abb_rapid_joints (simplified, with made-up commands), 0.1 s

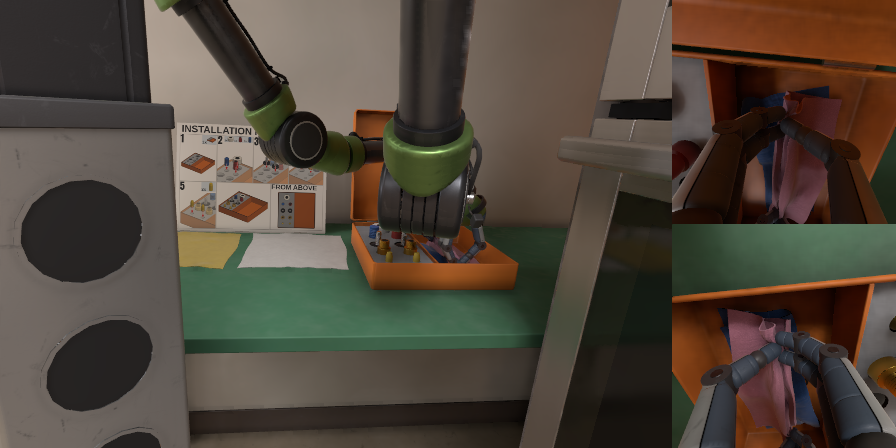R joints -26 21 77 -37 -82 -113, 600 -46 41, 0 -1 -100, -75 66 0, 0, tips 0 -11 141, 12 -1 144, -12 -1 144. L joints -10 32 61 19 -56 141, 718 86 48, 7 7 -99, 75 -66 1, 0, tips 0 5 140, 12 -7 145, -12 -4 145. Torso joints 668. Base. Camera -182 -383 343, 72 64 -27, 68 -73 5
T_ROB_R: MoveAbsJ [-25.6,20.9,77.3,-37.1,-81.9,-113.2], v10, fine, tool0;
T_ROB_R: g_MoveTo 0.0;
T_ROB_R: Set_thumb [0.0,-11.3,141.2];
T_ROB_R: Set_index [11.5,-0.8,143.5];
T_ROB_R: Set_middle [-11.5,-1.3,143.9];
T_ROB_L: MoveAbsJ [-10.4,32.1,60.7,18.8,-55.8,141.3], v10, fine, tool0;
T_ROB_L: g_MoveTo 0.0;
T_ROB_L: Set_thumb [0.0,5.0,140.2];
T_ROB_L: Set_index [11.5,-6.7,145.0];
T_ROB_L: Set_middle [-11.5,-4.1,144.9];
Set_torso [668.3];
Set_base [0.0,0.0,0.0];

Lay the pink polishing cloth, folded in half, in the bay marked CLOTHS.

T_ROB_R: MoveAbsJ [-26.0,20.5,77.0,-37.0,-81.4,-112.3], v40, fine, tool0;
T_ROB_R: Set_thumb [0.0,8.1,131.2];
T_ROB_R: Set_index [11.5,-17.4,134.0];
T_ROB_R: Set_middle [-11.5,-18.4,133.7];
T_ROB_L: MoveAbsJ [-10.4,31.7,59.7,18.2,-54.9,141.5], v80, fine, tool0;
T_ROB_L: Set_thumb [0.0,-12.5,130.3];
T_ROB_L: Set_index [11.5,13.1,134.7];
T_ROB_L: Set_middle [-11.5,14.4,134.6];
Set_base [-0.1,0.1,0.0];
